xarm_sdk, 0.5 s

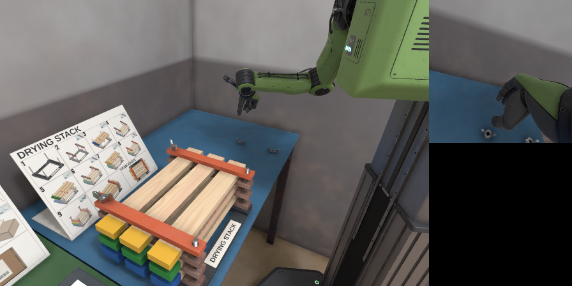R 323 -485 170, 21 -23 -95, -59 -81 7, 34, tips 15 22 124, 24 71 125, 6 72 125, -10 40 66. Base. Camera 376 583 609, 6 -87 -50, -100 -8 3
arm.set_servo_cartesian([323.0, -485.0, 170.3, 175.9, -17.5, -34.7])
arm.set_gripper_position(304)
arm.move_thumb(15.1, 22.3, 124.3)
arm.move_index(23.6, 71.5, 125.0)
arm.move_middle(6.2, 71.9, 124.9)
arm.move_ring(-9.8, 40.1, 66.2)
base.move(0.0, 0.0, 0.0)

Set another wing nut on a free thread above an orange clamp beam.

arm.set_servo_cartesian([323.2, -490.8, 140.3, 175.7, -11.8, -37.7])
arm.set_gripper_position(307)
arm.move_thumb(15.2, 22.0, 124.4)
arm.move_index(23.6, 71.8, 124.5)
arm.move_middle(6.2, 72.4, 125.4)
arm.move_ring(-9.8, 40.1, 66.7)
